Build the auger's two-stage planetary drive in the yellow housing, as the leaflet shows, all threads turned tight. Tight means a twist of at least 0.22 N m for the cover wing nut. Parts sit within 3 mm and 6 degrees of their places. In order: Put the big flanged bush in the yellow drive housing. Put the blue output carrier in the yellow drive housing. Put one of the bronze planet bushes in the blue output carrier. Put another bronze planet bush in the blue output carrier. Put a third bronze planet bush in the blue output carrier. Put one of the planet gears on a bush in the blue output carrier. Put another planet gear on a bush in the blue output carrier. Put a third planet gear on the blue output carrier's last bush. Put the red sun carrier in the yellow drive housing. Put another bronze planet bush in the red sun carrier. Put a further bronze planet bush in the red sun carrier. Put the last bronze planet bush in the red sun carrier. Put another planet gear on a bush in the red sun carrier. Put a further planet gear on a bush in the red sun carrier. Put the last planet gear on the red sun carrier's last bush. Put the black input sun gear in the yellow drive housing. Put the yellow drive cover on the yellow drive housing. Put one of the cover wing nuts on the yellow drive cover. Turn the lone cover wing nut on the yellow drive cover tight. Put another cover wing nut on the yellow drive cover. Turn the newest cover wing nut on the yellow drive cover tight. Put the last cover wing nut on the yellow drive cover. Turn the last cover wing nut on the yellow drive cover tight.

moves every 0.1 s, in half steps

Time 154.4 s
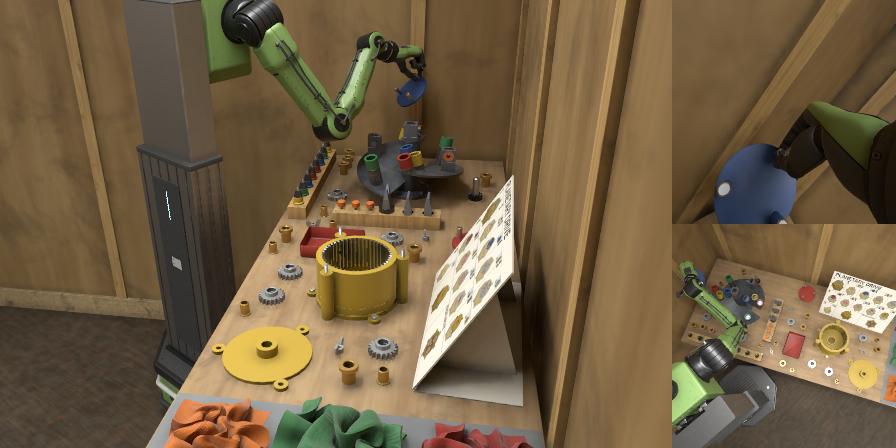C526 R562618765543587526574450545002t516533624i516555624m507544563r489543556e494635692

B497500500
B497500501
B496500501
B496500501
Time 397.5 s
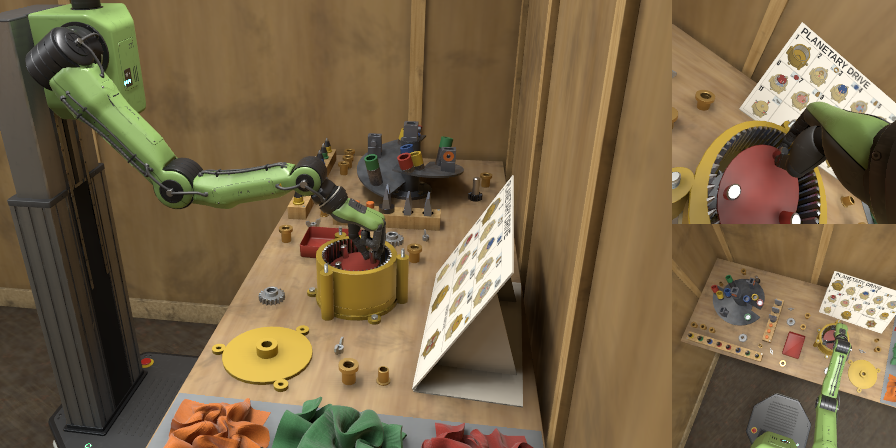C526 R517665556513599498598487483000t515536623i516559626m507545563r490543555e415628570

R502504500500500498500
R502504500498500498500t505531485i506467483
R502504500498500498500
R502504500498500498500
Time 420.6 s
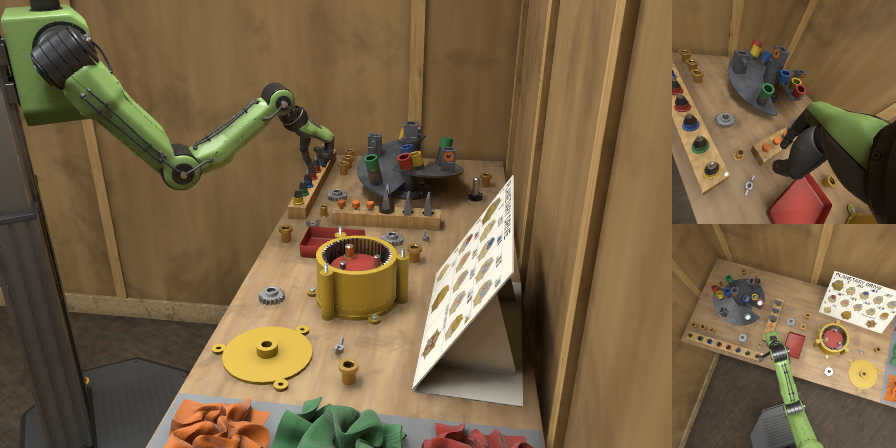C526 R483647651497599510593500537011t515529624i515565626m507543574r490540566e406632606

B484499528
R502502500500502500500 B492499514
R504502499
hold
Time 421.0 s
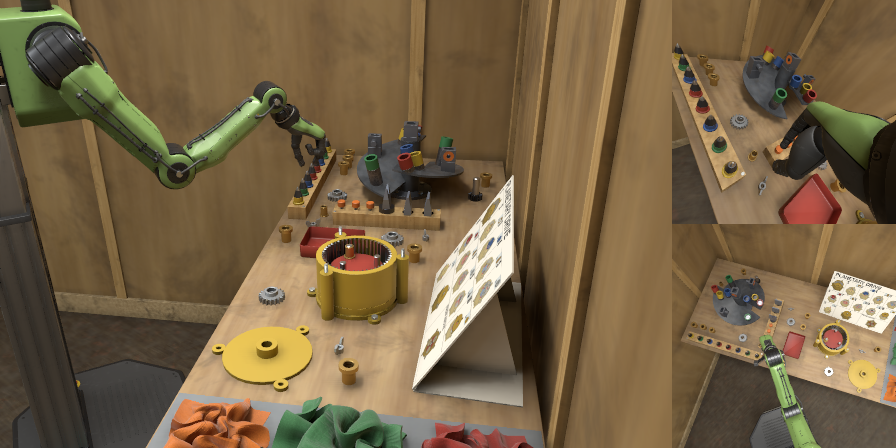C526 R480647654496599510592499540011t515529624i515565626m507543574r490540566e402633608

hold
hold
hold
hold
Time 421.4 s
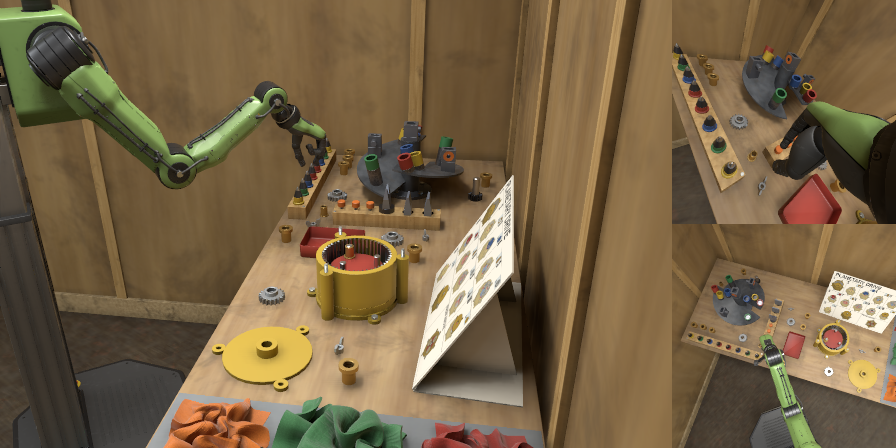C526 R480647655496599510592500540011t515529624i515565626m507543574r490540566e402633608

hold
R509514507498496500500t500496500i500504500 B500500500
R518528516496492498500
R529546526494488497500
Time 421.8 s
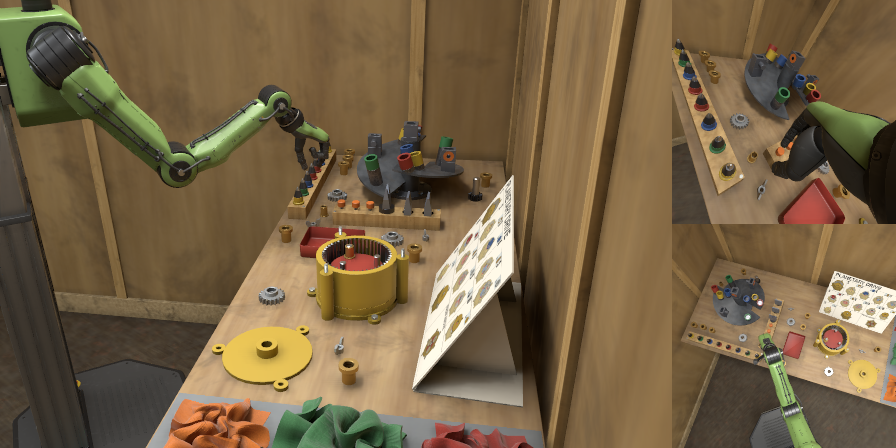C526 R482651657497600508590500543015t515526624i515569626m507543574r490540566e403632609

R534560533492486497500
R532566532493484495500
R526564530493484495500
R519550523495486495500
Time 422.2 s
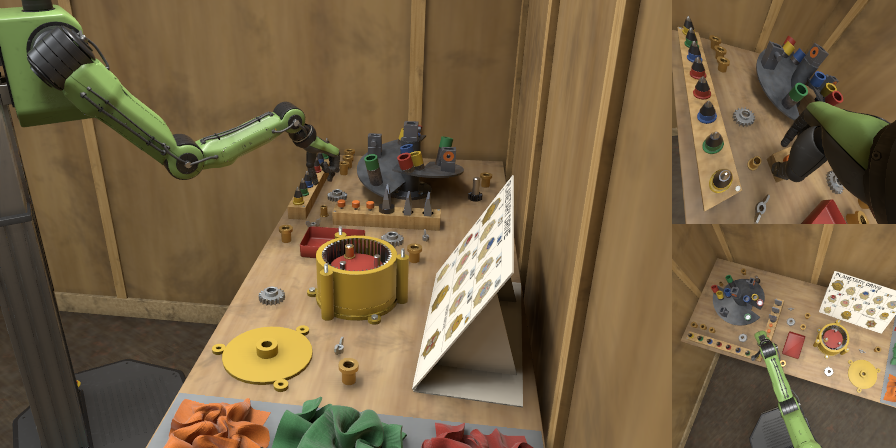C526 R489665663499600501585501553016t515525624i515569626m507543574r490540566e406628612

R512534514497490496500
R505516507498496498500
hold
R500500500
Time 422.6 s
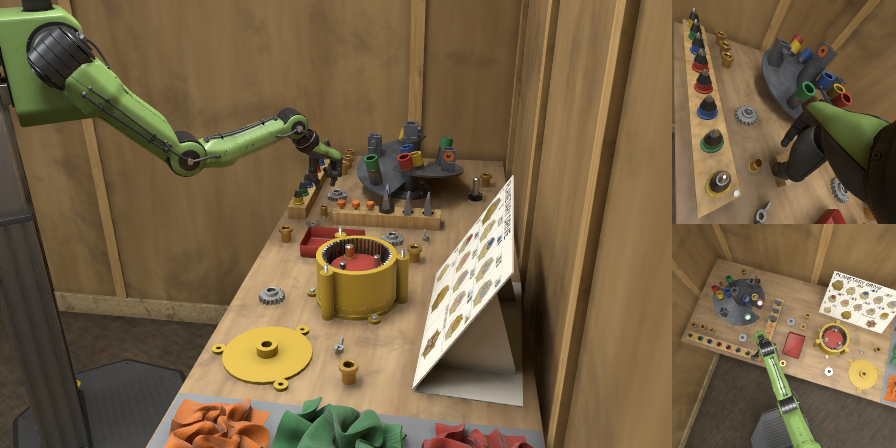C526 R490668664500600500583500555016t515525624i515569626m507543574r490540566e408627613

hold
hold
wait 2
R498518504500498500500
R495540509
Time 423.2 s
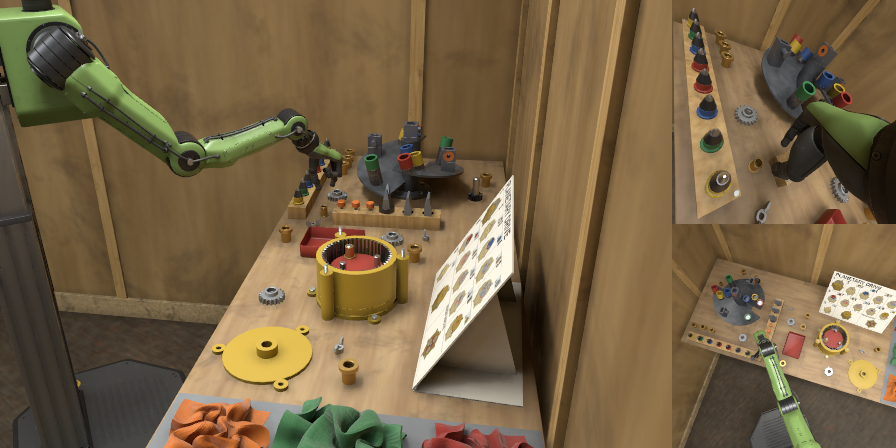C526 R490669665500600500583500556016t515525624i515569626m507543574r490540566e407627613

R493558511500498500500
R493562509500498500500
R495554507
R498540504
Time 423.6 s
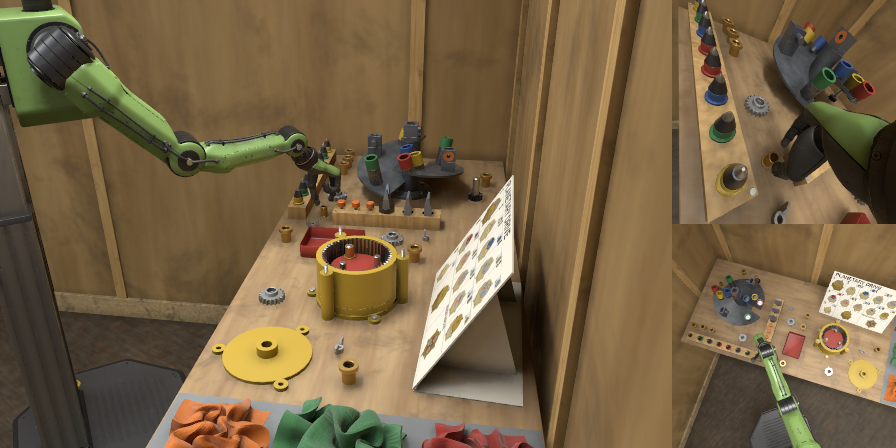C526 R488682666500600500582500557016t515525624i515569626m507543574r490540566e407627614

R498530502
R498524500
R500514500
hold
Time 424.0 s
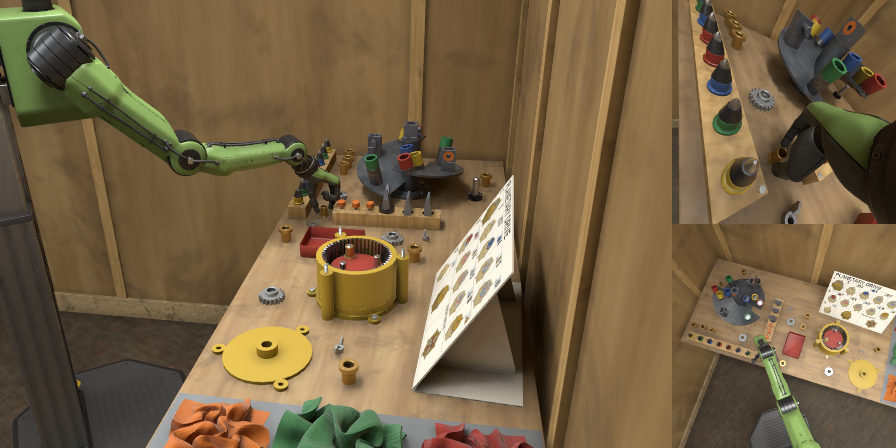C526 R488687667500600500582500557016t515525624i515569626m507543574r490540566e408626614

hold
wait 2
Rt500506500i500495500
R500500498i500494500
Rt500506500i500494500
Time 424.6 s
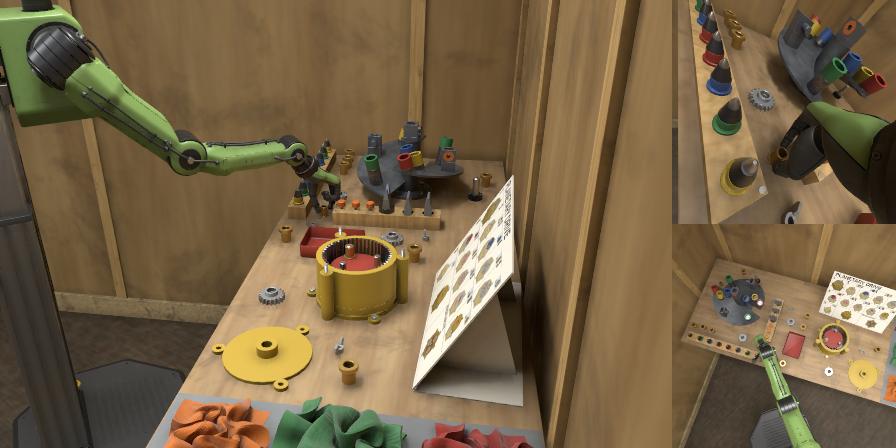C526 R488687667500600500582500557011t515529625i515566626m507543574r490540566e408626614

Rt500505500i500493500
Rt500505500i500493500
Rt500502499i500496499
Rt501507497i501493497m500500498r500500498
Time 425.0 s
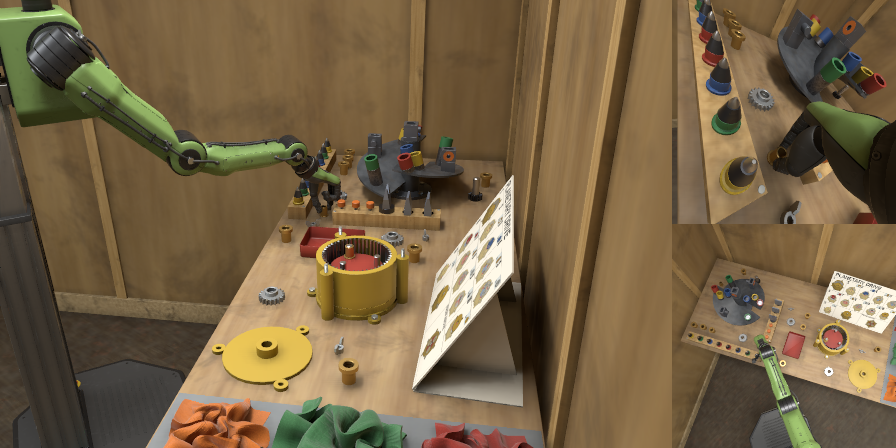C526 R488687666500600500582500557007t515531625i515562627m507543574r490540566e408626614

Rt501511496i502490496m500500497r500500497
Rm500500497
Rt501511497i502490497m500500497r500500497
Rt501507498i501493498m500500497r500500497
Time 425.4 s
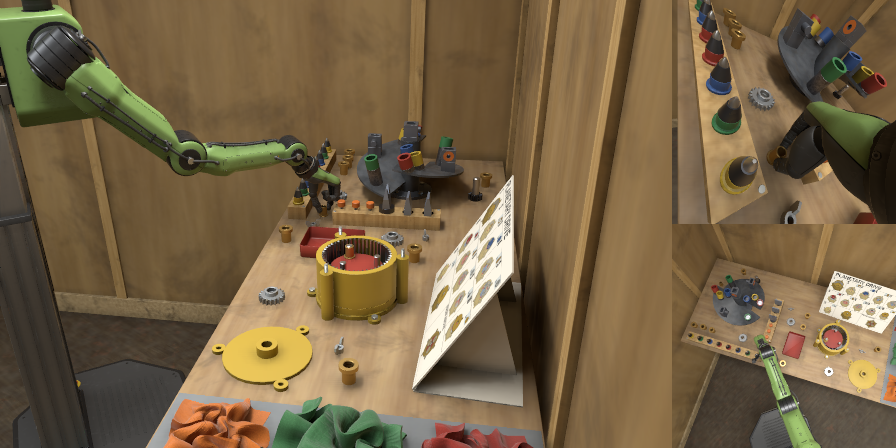C526 R488687666500600500582500557005t515532624i516561625m507544571r490540563e408626614

Rt500505499i500496499m500500497
Rm500500497r500501498
Rt501505499
hold
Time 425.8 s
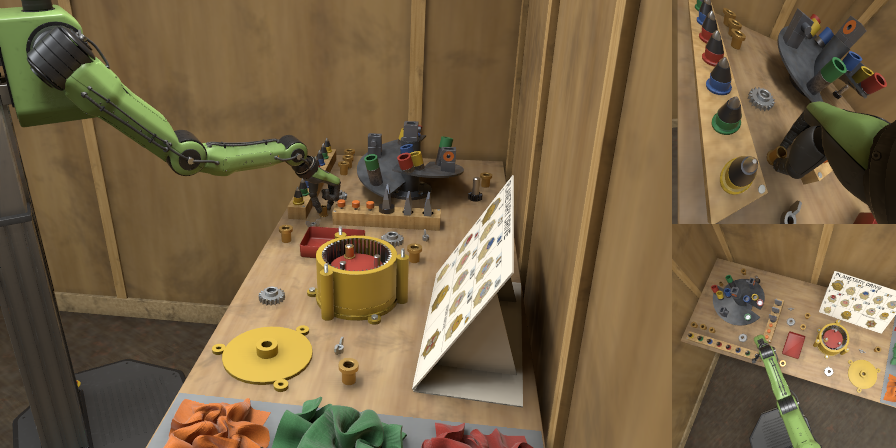C526 R488687666500600500582500557006t515531624i515561626m507544567r490541560e408626614

hold
Rt500503499i500498499
Rt499500500i500499500
Rt500498500i500501500
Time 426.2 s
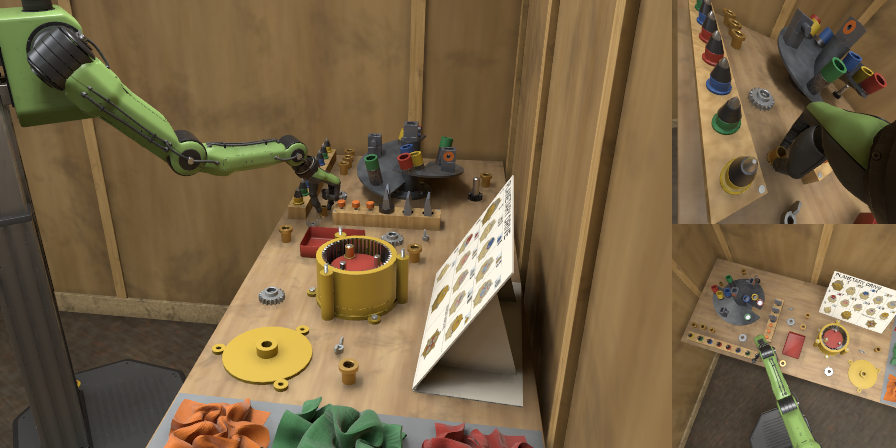C526 R488687666500600500582500557007t515531624i515562626m507544567r490541560e408626614

Rt500497500i500503500
Rt500497500i500503500
Ri500504500m500500501
Rt500499500i499502500m500499503r500499503
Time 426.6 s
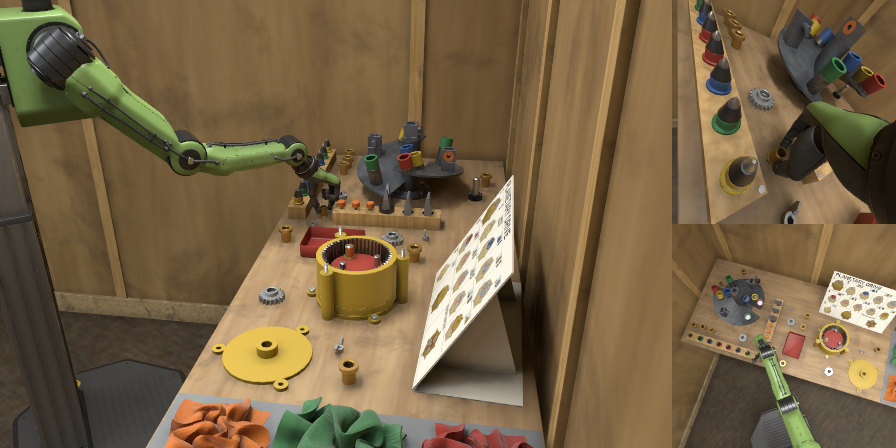C526 R488687666500600500582500557012t514528624i515566626m507544567r490541560e408626614

Ri500501500m500498504r500499505
Rm500499504
Rr500500503
R502500500m499500502
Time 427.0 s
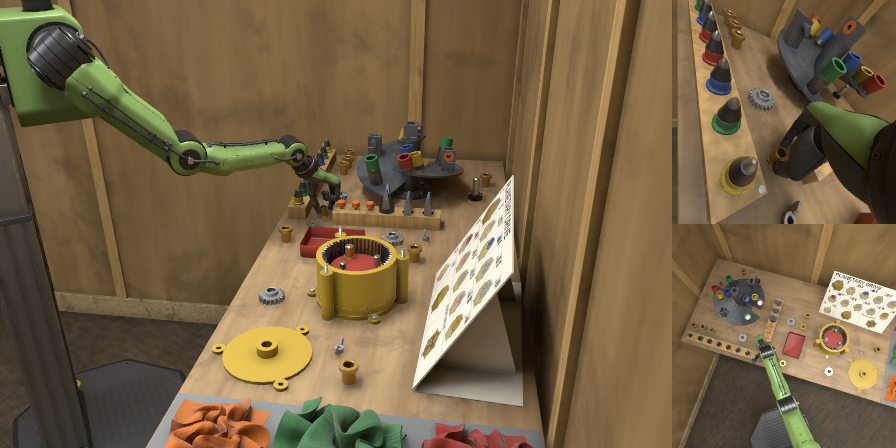C526 R488687666500600500582500557012t514527624i515566626m507542572r490540565e408626614

R502500498m499501502r500500501
R502500496500502500500
hold
Rm500501501
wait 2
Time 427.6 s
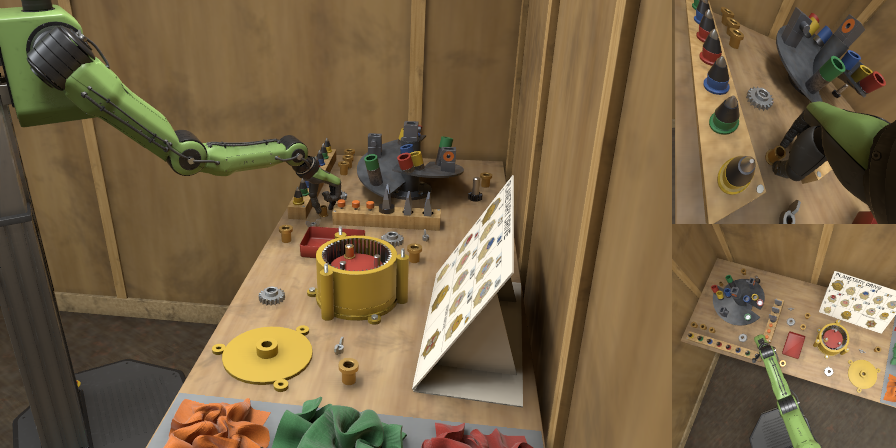C526 R489687666500600500583500556013t514527624i515566626m506543574r490540566e408626614

Rt500505500i500494500
hold
Ri500493500
Rt501504500i501493500
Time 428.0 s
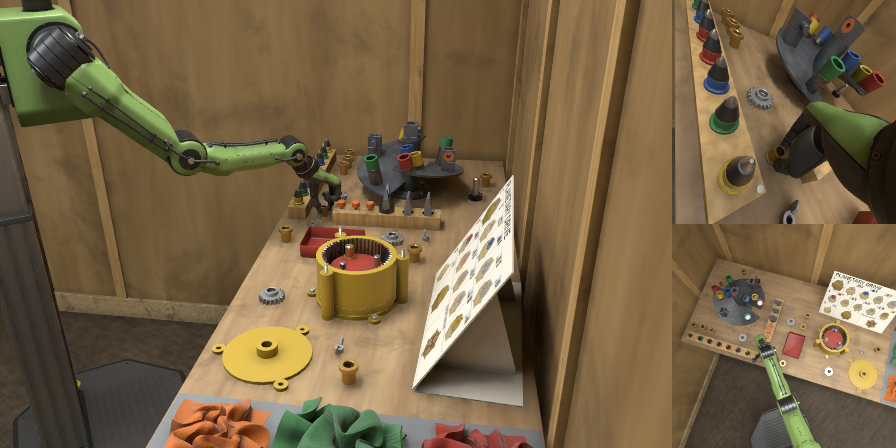C526 R489687666500600500583500556006t515531624i515561626m506544574r490540566e408626614

Rt501503499i501495498
Rt501507498i501492497m500500497r500500498
Rr500500497
Rt501510498i501492498m500500497
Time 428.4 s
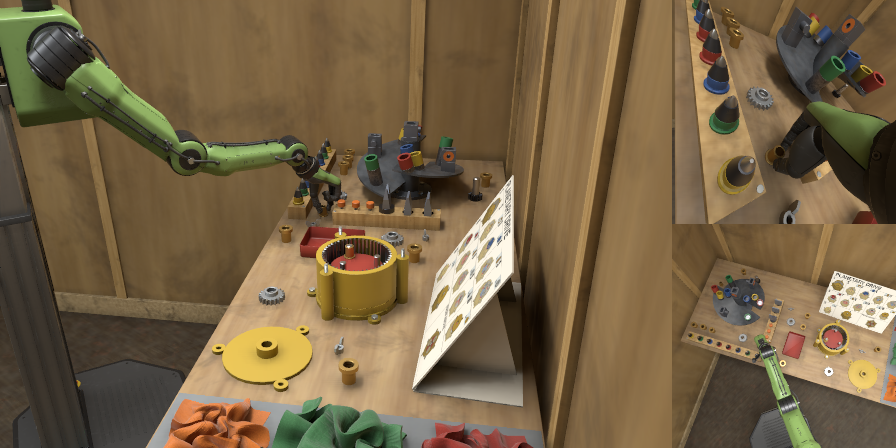C526 R489687666500600500583500556005t515531624i516559625m506544572r490541563e408626614

Rm500500497r500500497
Rm500500497r500500497
Ri501491497m500500497
Rm500500497r500501497
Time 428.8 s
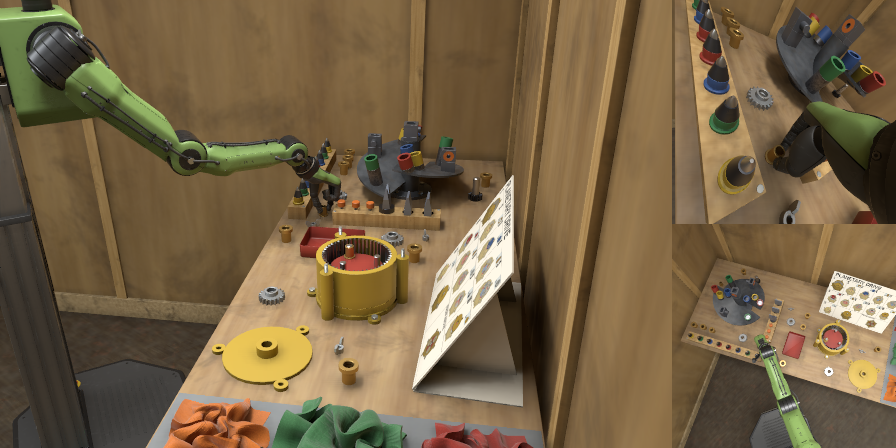C526 R489687666500600500583500556005t515532625i516559626m506544568r490541560e408626614

Rt500509497m500500497
R500488502t500510497i501491497m500500497r500501497
R499470504500498500500t501504499i501496499m500500497r500501498
R504448499500500500500t500497502i500503502m500499509r500499508
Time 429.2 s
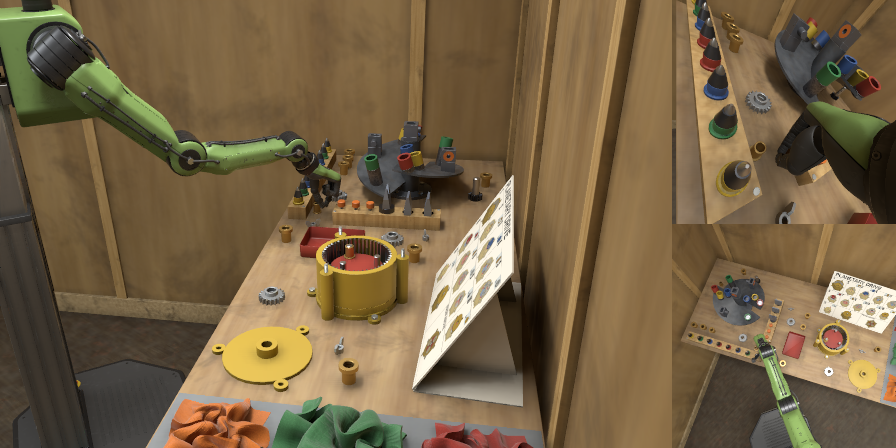C526 R489683666500600500583500556000t516539623i517552624m506544565r490542557e408627614

R505458495t500499502i500502502
Rt499501501i499500501m500500508
R500500498500500502500t500504500i500497500
Rt500505500i500497500
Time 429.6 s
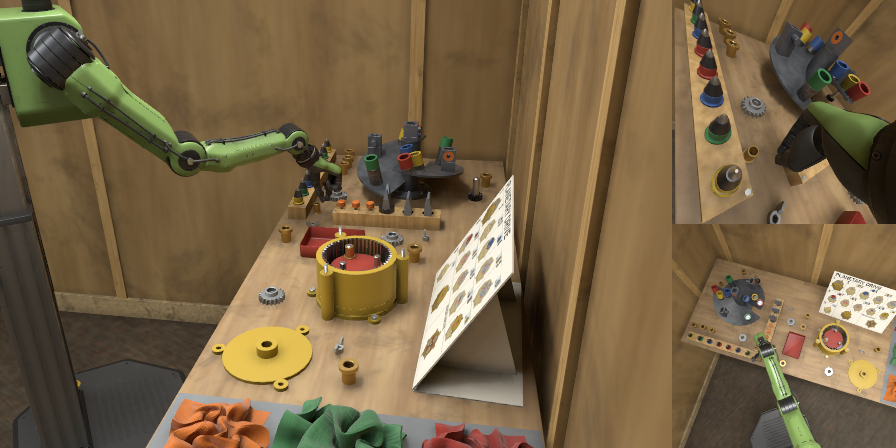C526 R489679666499600500583501556000t515540624i516553626m506543574r490541566e408627613

Rt500503499i500497499m500500499
R500494500t501504498i501496498
R500476502t500498499i500502499
R501460494t500489500i499512500
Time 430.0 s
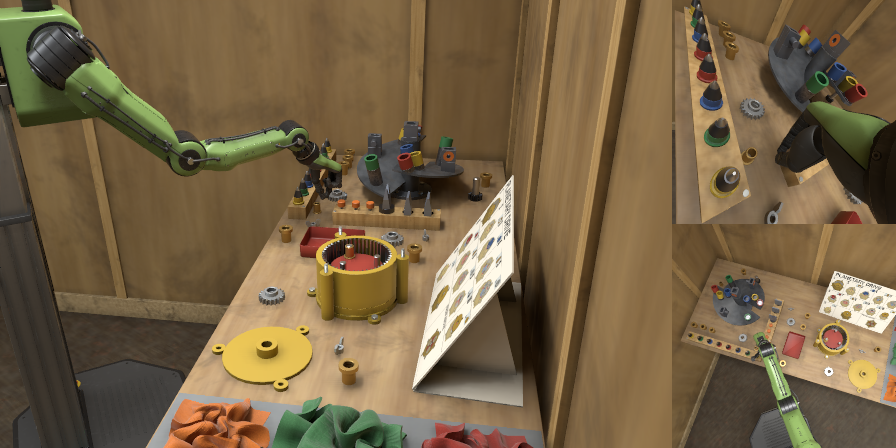C526 R489675666499600500583501556000t515539624i517554625m506543573r490541566e408627613

R496454471500506502500t500485501i498516501m500500501
R487462442499514504500
R480482417499522506500t500493500i499507500
R474500402499526508500
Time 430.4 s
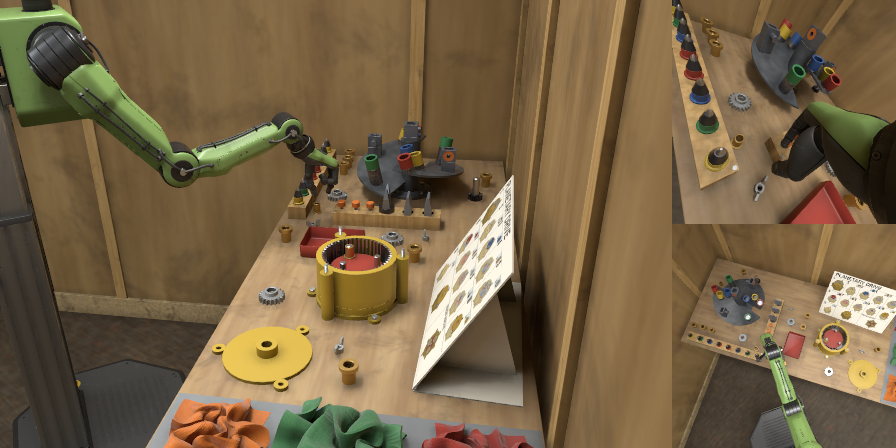C526 R486669652496600500589503546015t515526624i515568626m506543574r490541566e404631607

R467508397497528508500
R460506400497526506500
R456502402496524503500
R452496405496524503500
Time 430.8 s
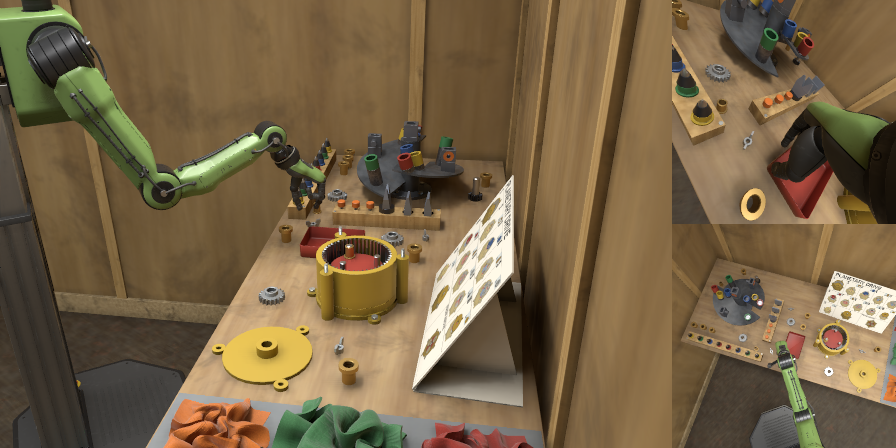C526 R478670631493600499596507528016t515525624i515569625m506543574r490541566e397639593

R445492408496524503500
R439490412496524503500
R432490417494522503500
R429492422494518501500
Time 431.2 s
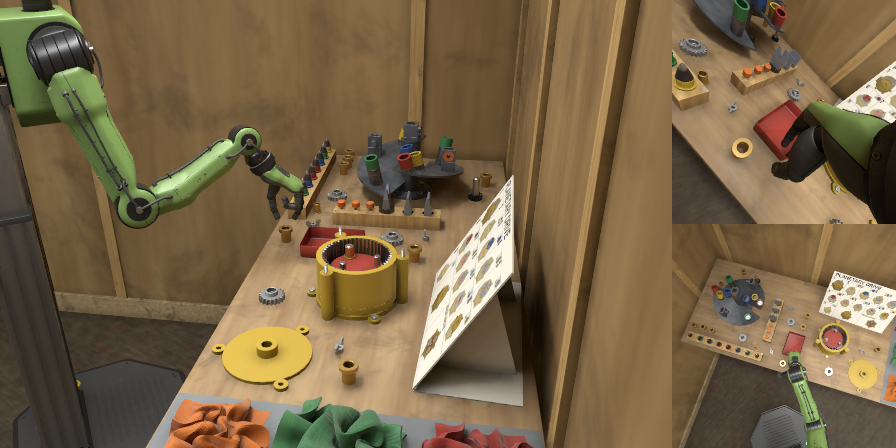C526 R464668613491600497599509511016t515525624i515569625m506543574r490541566e387644578

R430496433494514501500
R434498445496512501500
R449498461498508502500
R467498476498506502500
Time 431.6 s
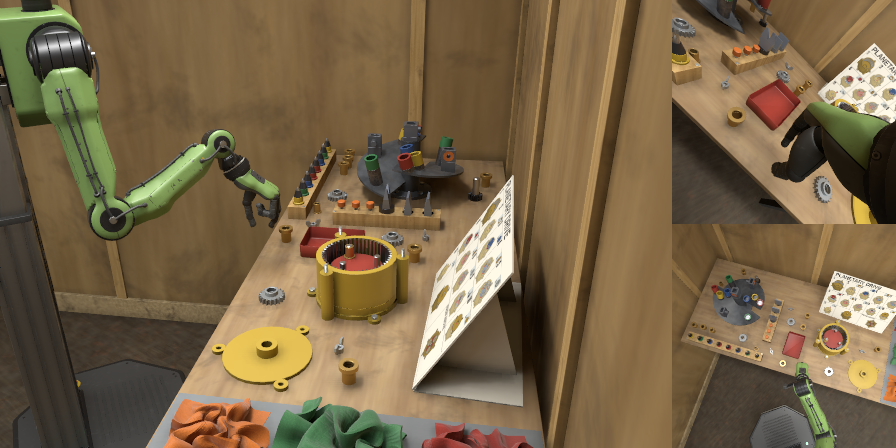C526 R452667602491599495600509503016t515525624i515569625m506543574r490541566e377645565

R485500488
hold
hold
hold
R500498502
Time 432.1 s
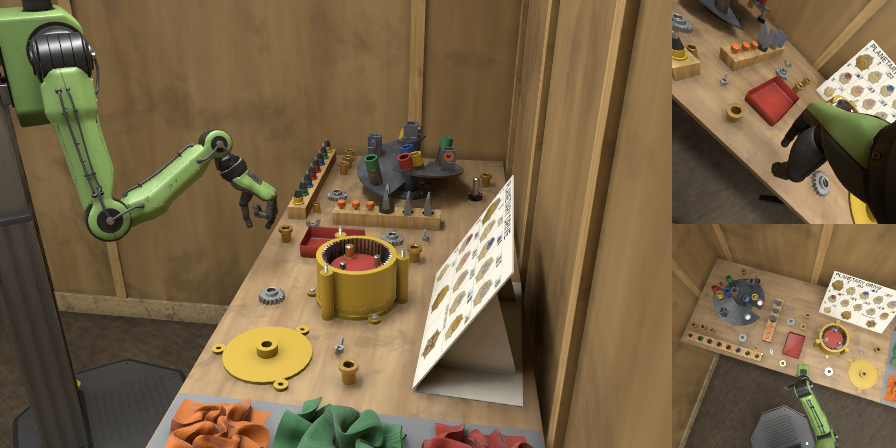C526 R451667601490599495599510502016t515525624i515569625m506543574r490541566e375645563

R500488500e498488500
R500472500e498472498
R500456500e500460498
R500446500e504456501
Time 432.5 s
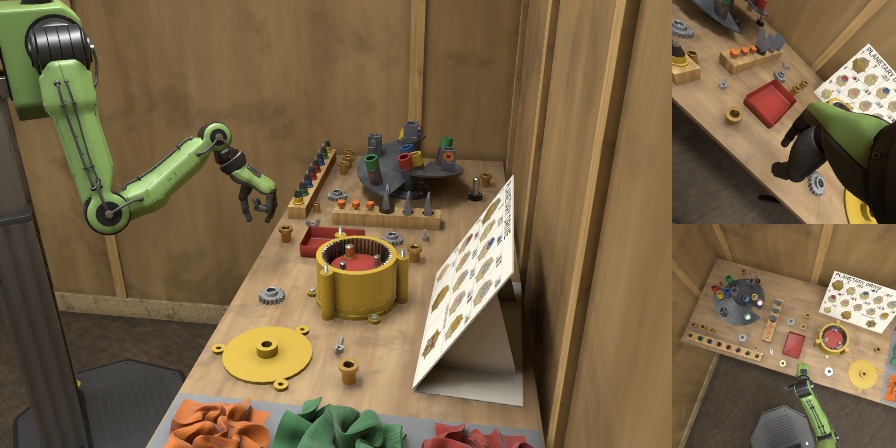C526 R451662601490599495599510502016t515525624i515569625m506543574r490541566e376640563

R500446500e502454500
R500452500e500454500
R500454500e500456500
R500458500e498456500
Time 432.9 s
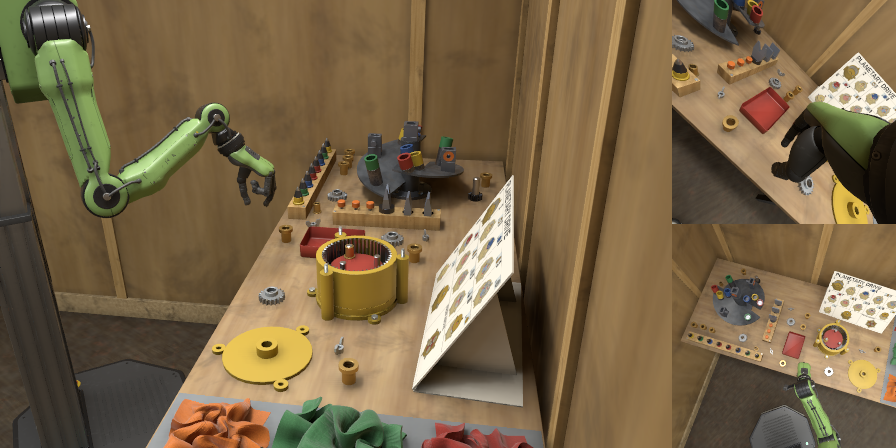C526 R451651601490599495599510502016t515525624i515569625m506543574r490541566e376630563

R500470500e492458497
hold
R500498500
hold
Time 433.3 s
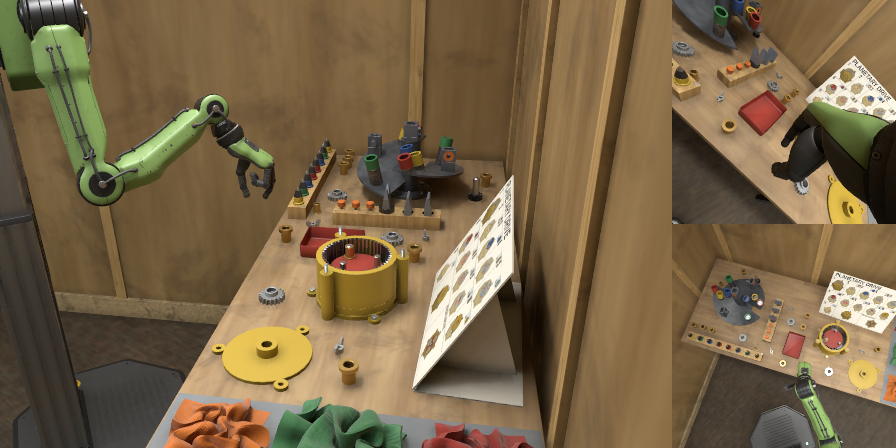C526 R451648601490599495599510503016t515525624i515569625m506543574r490541566e375625563

hold
hold
B501500500
B507500501
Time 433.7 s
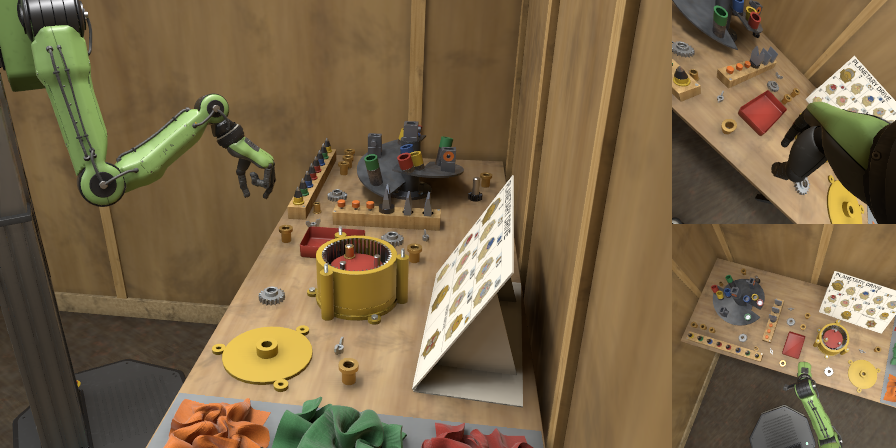C526 R451647601490599495599510503016t515525624i515569625m506543574r490541566e375625563

B518500503
B530500505
B541500506
B551500508
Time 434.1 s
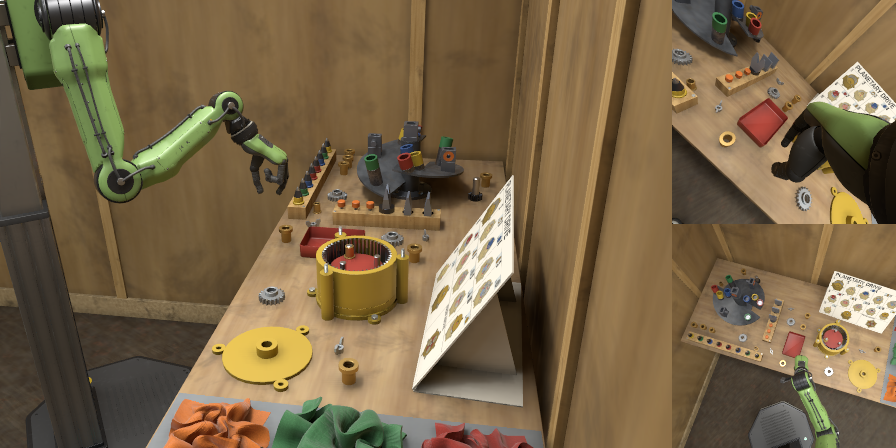C526 R461647607490599495599510504016t515525624i515569625m506543574r490541566e386625569

B559501509
B563501510
B566501509
B566500508
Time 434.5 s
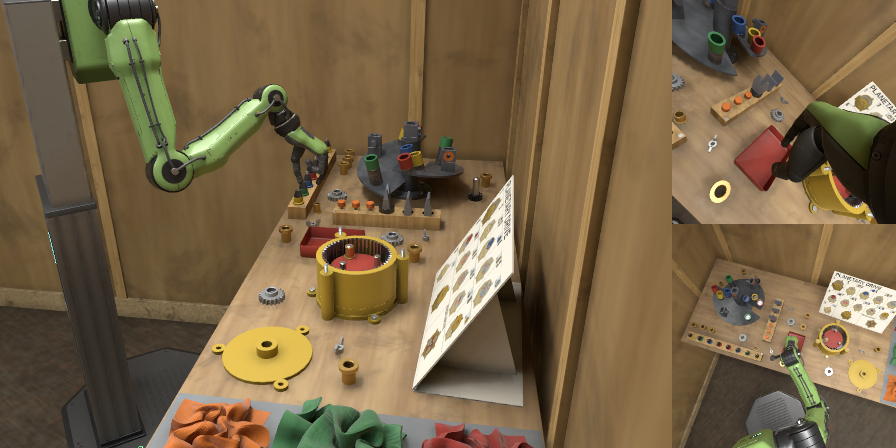C526 R485647623490599495599510506016t515525624i515569625m506543574r490541566e411625582

B565501508
B560501509
B554500508
B546500505
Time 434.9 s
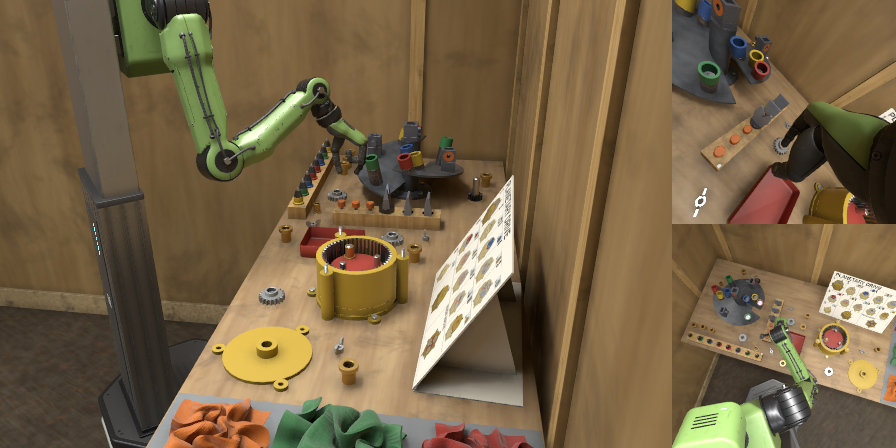C526 R508648639490599494599510509016t515525624i515569625m506543574r490541566e435625596

B536500505
B524500504
B512500502
B503500505
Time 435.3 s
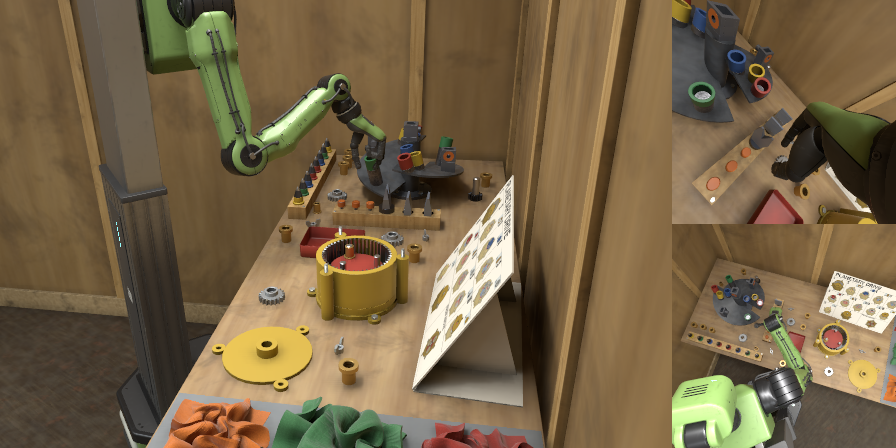C526 R518648646490599494599510510016t515525624i515569625m506543574r490541566e445625602

B499500514
B499500527
B500500540
R503502504 B500500551
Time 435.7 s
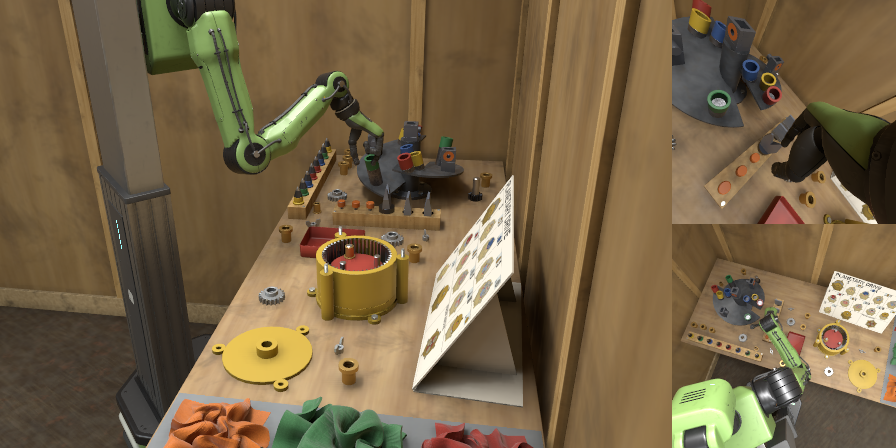C526 R517647654491599494598510517016t515525624i515569625m506543574r490541566e448625606

B500500560
R498498502 B500500568
B500500574
R500500502500498498500 B500500578
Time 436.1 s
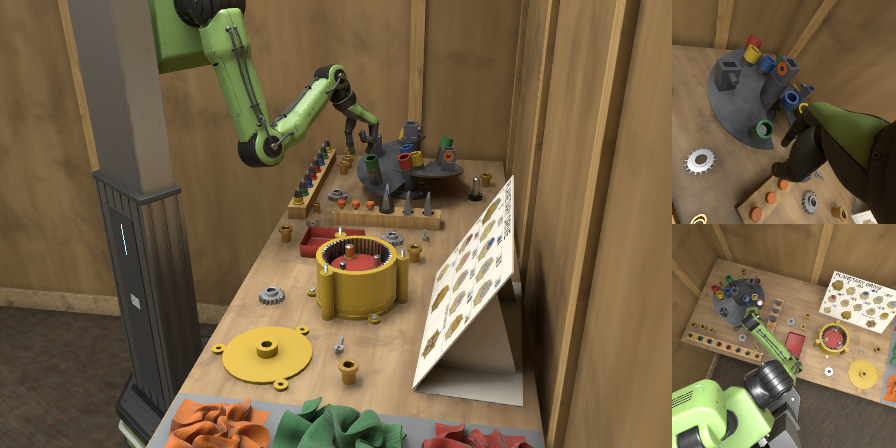C526 R513647678492599492593510535016t515525624i515569625m506543574r490541566e455625618

B500500579
R500500500500500500500 B500500577
B500500574
B500500568
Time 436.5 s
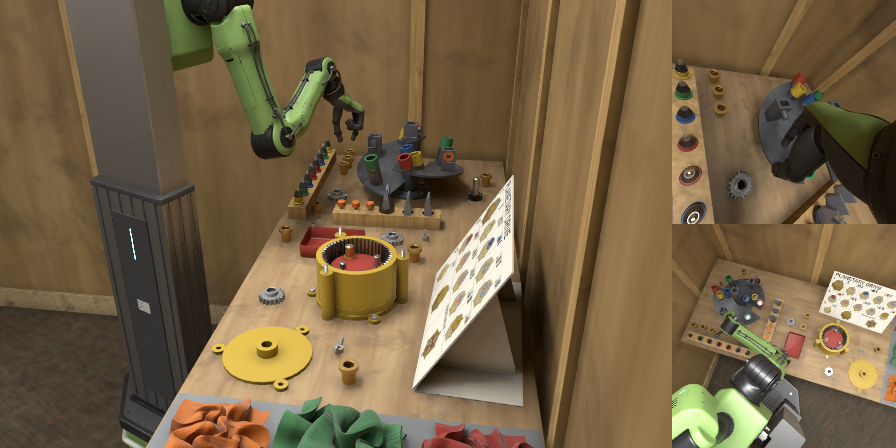C526 R503647705495599491582510556016t515525624i515569625m506543574r490541566e460625632

B500500561
B500500551
B500500540
B500500528
